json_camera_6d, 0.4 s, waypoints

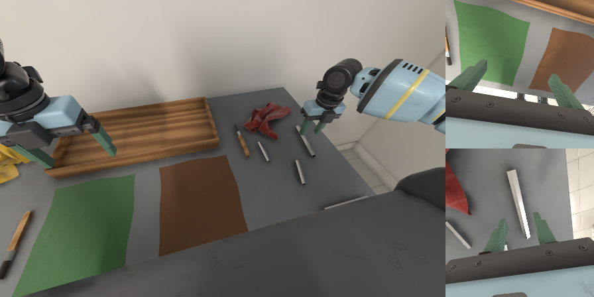R 316 -64 608, 0 62 78, 99 -9 7, 45. L -295 14 347, 0 62 78, 97 -19 15, 110. Base. Head -14 52. Camera 500, 0 -62 -78
{"right": {"position": [0.316, -0.064, 0.608], "rotation": [-0.113, -0.779, 0.617, 0.994, -0.087, 0.073], "gripper": 0.045}, "left": {"position": [-0.295, 0.014, 0.347], "rotation": [-0.248, -0.759, 0.602, 0.969, -0.195, 0.153], "gripper": 0.110}, "base": [0.000, 0.000, 0.000], "head": [-0.250, 0.901]}

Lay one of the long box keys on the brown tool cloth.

{"right": {"position": [0.318, -0.031, 0.651], "rotation": [-0.113, -0.780, 0.616, 0.994, -0.086, 0.074], "gripper": 0.045}, "left": {"position": [-0.295, 0.014, 0.347], "rotation": [-0.248, -0.759, 0.602, 0.969, -0.195, 0.153], "gripper": 0.110}, "base": [0.000, 0.000, 0.000], "head": [-0.250, 0.901]}
